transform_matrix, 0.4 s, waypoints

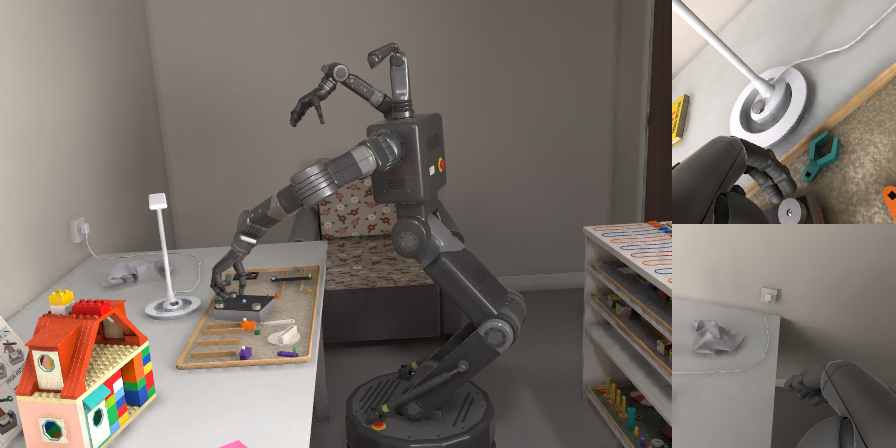R 461 -226 478, -5 41 -91, 99 12 0, 96, tips 15 -12 123, 21 106 124, 4 106 125, -13 107 122, -28 104 102. L 404 466 55, -10 -2 -99, -94 -33 11, 34, tips 15 -22 124, 24 -71 126, 6 -71 125, -10 -41 66, -22 -39 60. Base. Camera -648 1992 696, 41 -88 -24, -91 -40 -7
right matrix: -0.109 0.993 -0.053 0.461 0.904 0.121 0.411 -0.226 0.414 -0.003 -0.910 0.478; gripper: 0.096; thumb: 0.015 -0.012 0.123; index: 0.021 0.106 0.124; middle: 0.004 0.106 0.125; ring: -0.013 0.107 0.122; little: -0.028 0.104 0.102
left matrix: 0.329 -0.938 -0.104 0.404 -0.944 -0.329 -0.022 0.466 -0.013 0.106 -0.994 0.055; gripper: 0.034; thumb: 0.015 -0.022 0.124; index: 0.024 -0.071 0.126; middle: 0.006 -0.071 0.125; ring: -0.010 -0.041 0.066; little: -0.022 -0.039 0.060
base: 0.000 0.000 0.000

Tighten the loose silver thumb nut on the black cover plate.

right matrix: -0.108 0.993 -0.053 0.461 0.903 0.121 0.412 -0.226 0.415 -0.003 -0.910 0.478
left matrix: 0.360 -0.933 0.004 0.404 -0.933 -0.360 -0.003 0.465 0.004 -0.003 -1.000 0.055; ring: -0.010 -0.041 0.065; little: -0.022 -0.039 0.059
